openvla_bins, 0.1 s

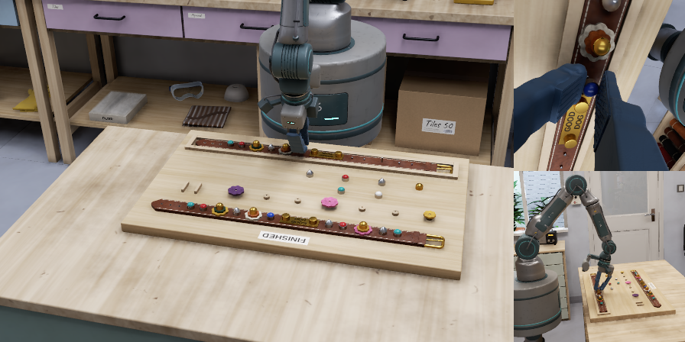R 103 -68 1718, 12 65 75, 24 -75 61, 14. Camera 888, -3 -86 -51

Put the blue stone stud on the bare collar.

128 131 130 128 128 128 36
